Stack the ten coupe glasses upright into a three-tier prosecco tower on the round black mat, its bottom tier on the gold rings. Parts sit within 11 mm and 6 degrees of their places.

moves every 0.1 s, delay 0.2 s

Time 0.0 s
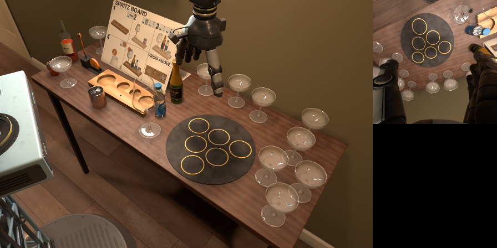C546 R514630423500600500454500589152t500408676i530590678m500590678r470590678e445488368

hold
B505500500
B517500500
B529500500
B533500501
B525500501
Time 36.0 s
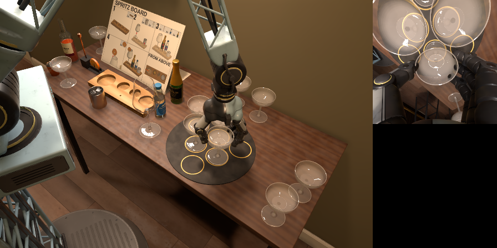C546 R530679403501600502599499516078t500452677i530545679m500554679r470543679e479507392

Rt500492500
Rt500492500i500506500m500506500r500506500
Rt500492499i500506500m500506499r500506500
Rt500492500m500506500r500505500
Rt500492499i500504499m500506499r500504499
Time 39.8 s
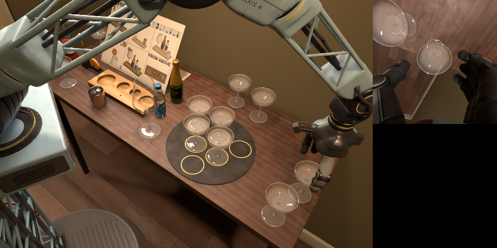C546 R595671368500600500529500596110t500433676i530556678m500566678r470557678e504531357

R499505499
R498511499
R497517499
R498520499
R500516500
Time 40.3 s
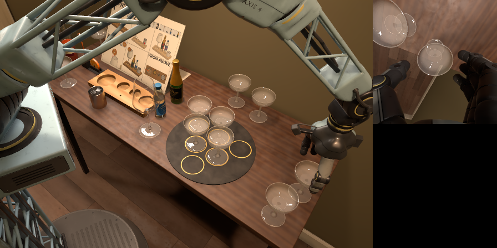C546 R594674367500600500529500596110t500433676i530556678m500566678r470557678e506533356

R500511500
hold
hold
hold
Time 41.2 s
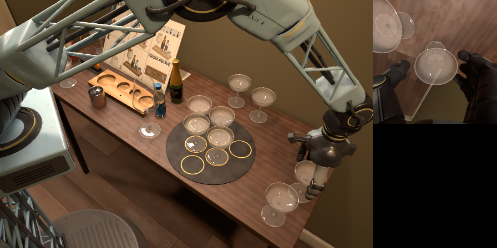C546 R594680367500600500529500596108t500434676i530555678m500565678r470556678e507536356

Rt500508500i500495500m500494500r500496500
Rt500509500i500496500m500494500
Rt500509500i500496500m500494500r500497501
Rt500509500i500496501m500494500r500497501
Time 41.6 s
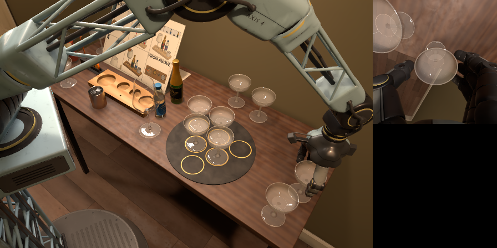C546 R594680367500600500529500596088t500445677i530547678m500556679r470549678e507536356

Rt500509500m500494500r500497501
Rt500509499i500496500r500496500
Ri500495500m500494500r500495500
hold
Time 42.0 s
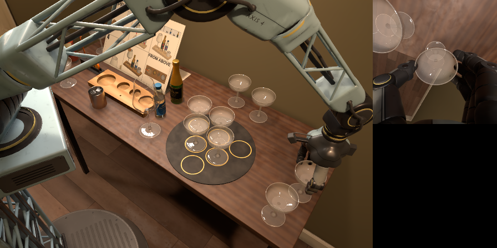C546 R594680367500600500529500596079t500451677i530546679m500554679r470545679e507536356

Rr500496500
R500499500r500496500
R500494500
R499488502
R495481508
R489477516
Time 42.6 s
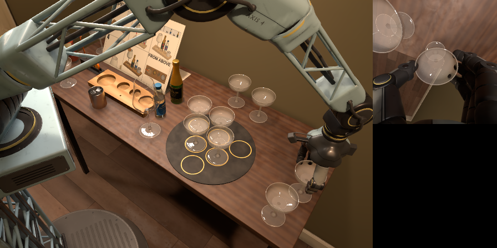C546 R594679367500600500529500596079t500451677i530545679m500554679r470543679e506535357

R482477527500501500500
R474481536500502500500
R468490540499504501500
R465497539500505501500
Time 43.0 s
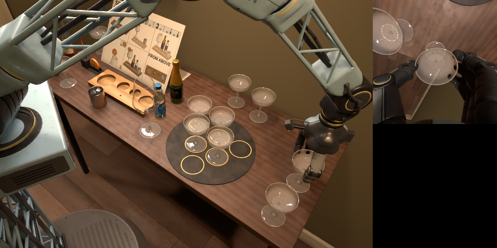C546 R589670375500600501530499595079t500451677i530545679m500554679r470543679e501525362

R464503538500505501500
R464504536500505500500
R463506537500505500500
R463507536500505501500
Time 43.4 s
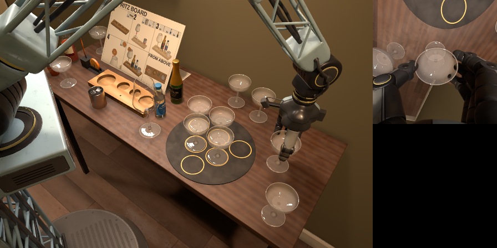C546 R574670392500600500537500593079t500451677i530545679m500554679r470543679e494518372

R465508534
R469507530
R477506522500500500500
R486503514
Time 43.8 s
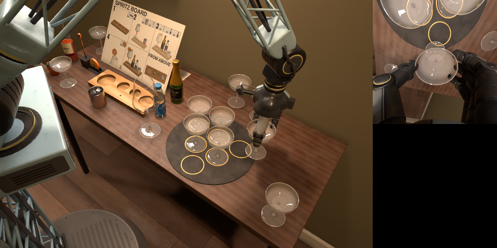C546 R560673407500600500542500591079t500451677i530545679m500554679r470543679e490515382

R494501506
R498500502
hold
hold
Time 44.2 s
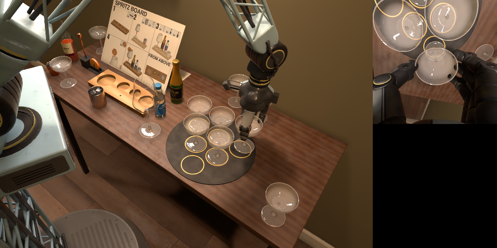C546 R554674412500600500542500591079t500451677i530545679m500554679r470543679e489515385

R498504499501500500500
R496510498
R496512498501500500500
R497510499501500500500
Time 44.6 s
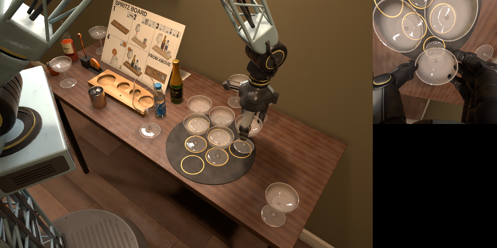C546 R554676412500600501542499591079t500451677i530545679m500554679r470543679e489515384

R498506500501500500500
R499503500
R500501500501500500500
hold
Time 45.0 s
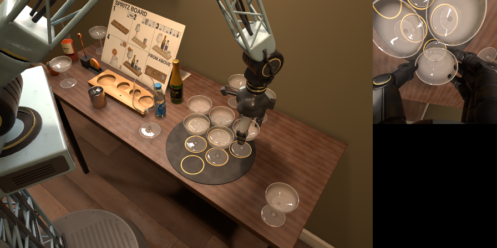C546 R553679411500600502542498591079t500451677i530545679m500554679r470543679e491517384

hold
Rt500491500i500506500m500506500r500506500
Rt500492500
Rt500492500i500506500m500506500r500506500
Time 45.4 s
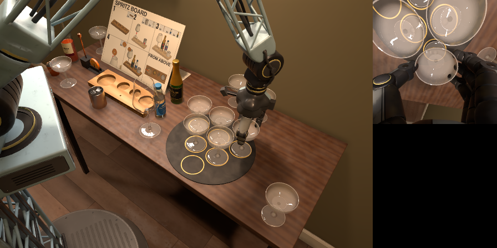C546 R553679411500600502542498591079t500451677i530545679m500554679r470543679e491517383

Rt500492499i500506500m500506499r500506500
Rt500492500m500506500r500505500
Rt500492499i500503499m500506499r500504499
Rt500493500i500502499r500504500
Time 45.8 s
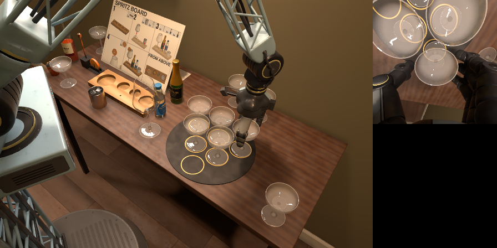C546 R553680411500600503542498591097t500441676i530553680m500561679r470551679e491517383

Rt500494500i500502499r500504500
Rt500496500m500501500r500503499
Rr500502499
hold
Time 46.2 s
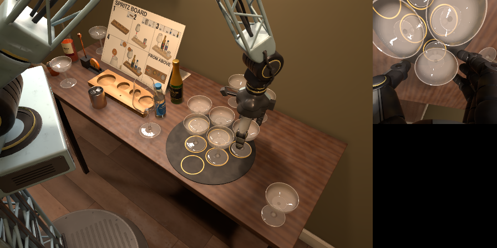C546 R553680411500600503542498591110t500433676i530556678m500566678r470556679e491517383

hold
R500494500
R500488500t500500499
R500482498
R501480494t500501500
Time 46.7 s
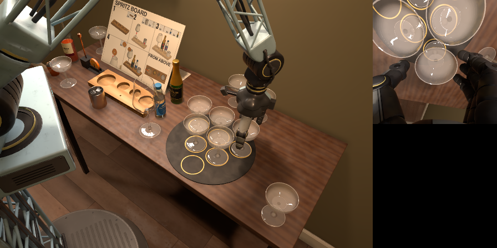C546 R553677411500600503542498591111t500432676i530556678m500566678r470557678e490515383

R505482483500498500500
R508486470499496501500
R511491458499493501500
R514494452500490500500
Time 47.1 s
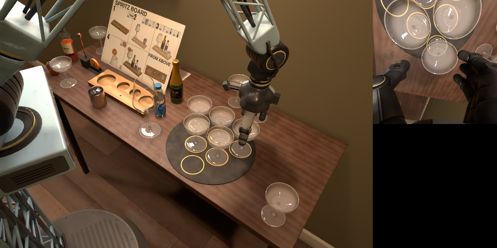C546 R554670405500600502539498592110t500433676i530556678m500566678r470557678e487511377

R514495449500488500500
R514496448499488500500
R514497449499488500500
R514499450500488500500
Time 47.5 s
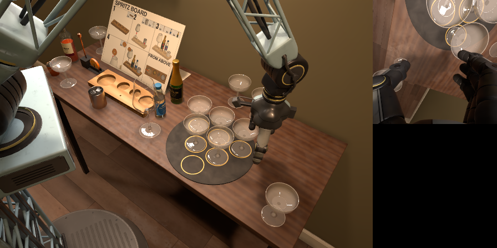C546 R559668386500600502526499596110t500433676i530556678m500566678r470557678e488511367

R514501449500490500500
R514504450499493499500
R513506454499496499500
R512507459
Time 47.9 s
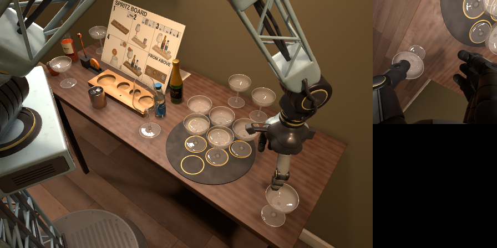C546 R565668362500600501510499600110t500433676i530556678m500566678r470557678e490513349

R509506469
R505504481
R502502492
hold
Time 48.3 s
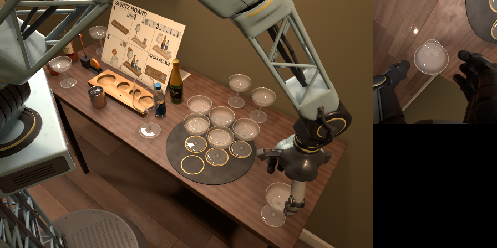C546 R569671350500600501508499600110t500433676i530556678m500566678r470557678e492516343

hold
hold
hold
hold
